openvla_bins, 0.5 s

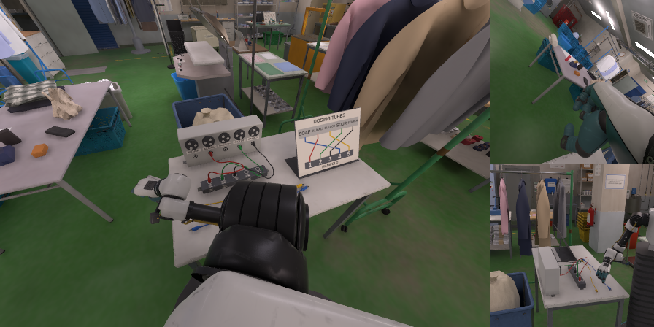R -375 135 639, -34 47 81, -91 -38 -16, 14, tips 18 27 107, 17 68 108, 6 44 74, -10 40 66, -22 40 59. Base. Head -76 46. Camera 1512, 1 -69 -72

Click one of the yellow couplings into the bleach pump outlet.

170 141 150 61 177 186 38 128 128 128 128 128 128 128 128 128 128 128 128 128 128 128 128 128 128 128 128
